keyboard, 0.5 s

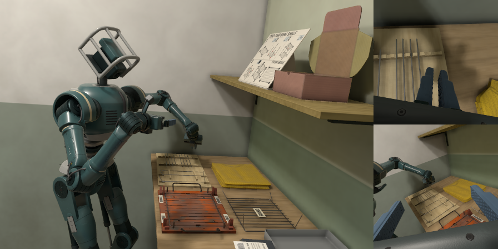R -85 249 1195, 38 9 92, 92 0 -39, 110. L 96 567 1947, 13 73 68, 98 1 -20, 10. Base. Camera 691, 2 21 98, 100 -9 0

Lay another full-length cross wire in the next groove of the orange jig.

L> a1 r2 w16 q2
